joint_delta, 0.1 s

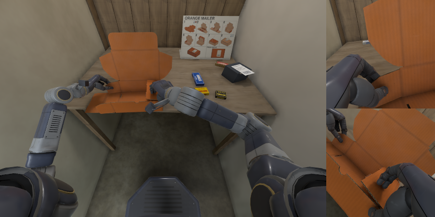R joints 23 66 -70 118 26 -79 53, 481 34 84, 36 23 -91, 82 39 42, 48, tips 16 17 124, 23 80 125, 6 80 125, -10 41 59, -21 40 54. L joints 67 51 -58 91 70 -51 14, 603 298 48, 40 -53 -75, -91 -15 -38, 0, tips 17 -42 123, 16 -55 125, 4 -50 124, -10 -43 56, -22 -42 51. Torso joints 367. Base. Head 0 50. Camera 110 1 444, 64 0 -77, 0 -100 0

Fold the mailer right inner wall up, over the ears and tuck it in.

R493515507480540496475498t500501500i501499501m500498500r500500502l500500501 L501500500500500501499500t500469483i503521490m500513492r500500500l501500500 B500500500
